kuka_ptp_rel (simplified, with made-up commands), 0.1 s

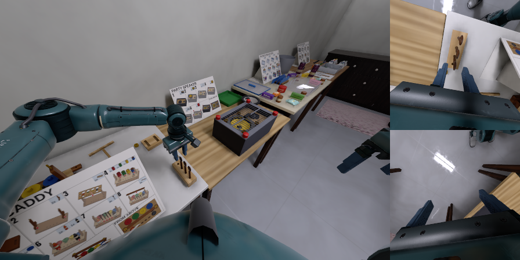R joints 25 106 -27 115 103 -83 17, 325 -462 283, 0 0 -100, 0 100 0, 110. L joints 85 26 -100 95 84 -78 111, 454 81 144, -1 0 -100, -67 74 0, 34. Torso joints 471. Base. Camera 112 3 605, 74 3 -67, 4 -100 0

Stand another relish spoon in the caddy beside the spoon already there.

R: PTP_REL {A1 0.02, A2 0.03, A3 -0.05, A4 0.00, A5 0.02, A6 0.04, A7 -0.03}
L: PTP_REL {A1 -0.98, A2 -0.23, A3 -0.38, A4 -0.65, A5 -0.84, A6 0.78, A7 -0.16}
